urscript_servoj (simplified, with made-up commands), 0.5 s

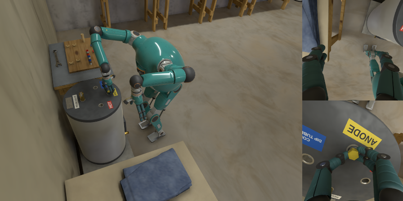R joints 137 42 -111 108 106 -58 -27, 442 -19 819, 1 0 -100, -38 92 0, 15, tips 0 -16 144, 12 18 146, -12 14 145. L joints 29 126 5 99 -55 90 -71, 424 428 1029, 0 0 -100, 0 -100 0, 126, tips 0 75 145, 12 -74 147, -12 -74 147. Torso joints 378. Base. Camera 813 1166 2001, -38 -57 -73, -85 52 3
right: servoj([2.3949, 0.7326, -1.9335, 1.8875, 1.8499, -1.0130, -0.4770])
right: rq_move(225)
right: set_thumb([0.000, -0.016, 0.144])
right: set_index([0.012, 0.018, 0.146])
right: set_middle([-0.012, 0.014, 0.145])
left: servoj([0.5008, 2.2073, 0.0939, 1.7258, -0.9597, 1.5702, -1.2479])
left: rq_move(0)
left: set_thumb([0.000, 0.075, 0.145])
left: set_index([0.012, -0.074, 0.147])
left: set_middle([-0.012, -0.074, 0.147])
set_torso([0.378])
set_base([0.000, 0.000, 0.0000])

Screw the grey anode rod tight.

right: servoj([2.4964, 0.6821, -2.0587, 1.8914, 1.9443, -0.9046, 0.6269])
right: rq_move(255)
right: set_thumb([0.000, 0.006, 0.132])
right: set_index([0.012, -0.002, 0.138])
right: set_middle([-0.012, 0.000, 0.139])
left: servoj([0.5019, 2.2055, 0.0921, 1.7265, -0.9610, 1.5699, -1.2480])
set_base([0.000, 0.000, -0.0002])
